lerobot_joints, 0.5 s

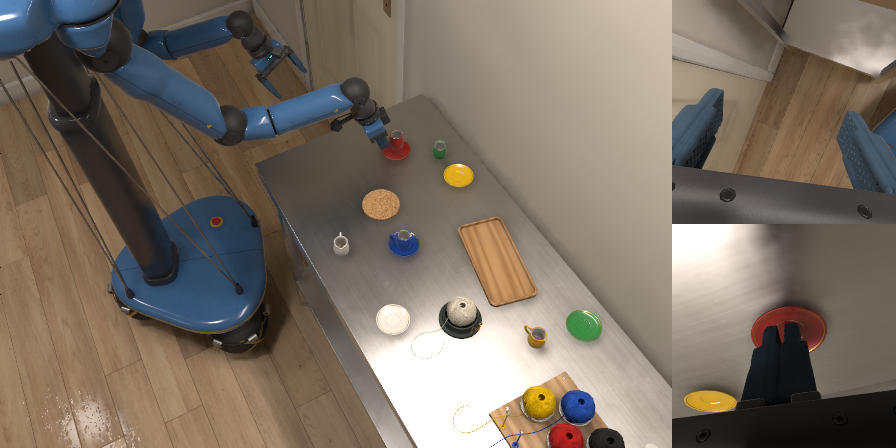R joints -9 26 70 0 -77 0, 658 -124 57, 32 5 -95, -16 99 0, 4. L joints -12 -16 124 3 -78 129, 431 129 91, 48 -16 -87, -80 -49 -35, 94. Torso joints 737. Base. Camera 443 -1333 1441, 3 57 -82, 99 -14 -6
{"right_j1.pos": -8.9, "right_j2.pos": 26.2, "right_j3.pos": 69.8, "right_j4.pos": 0.3, "right_j5.pos": -77.2, "right_j6.pos": 0.0, "right_grip.pos": 5, "left_j1.pos": -11.8, "left_j2.pos": -15.9, "left_j3.pos": 123.8, "left_j4.pos": 3.3, "left_j5.pos": -78.0, "left_j6.pos": 129.4, "left_grip.pos": 100, "t1.pos": 737.0, "forward.pos": 0.0, "left.pos": 0.0, "turn_left.pos": 0.0}

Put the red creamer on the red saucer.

{"right_j1.pos": -9.3, "right_j2.pos": 26.2, "right_j3.pos": 65.3, "right_j4.pos": -0.4, "right_j5.pos": -72.7, "right_j6.pos": 0.7, "right_grip.pos": 32, "left_j1.pos": -11.8, "left_j2.pos": -15.8, "left_j3.pos": 123.8, "left_j4.pos": 3.3, "left_j5.pos": -78.0, "left_j6.pos": 129.4, "left_grip.pos": 100, "t1.pos": 737.0, "forward.pos": 0.0, "left.pos": -0.1, "turn_left.pos": 0.0}
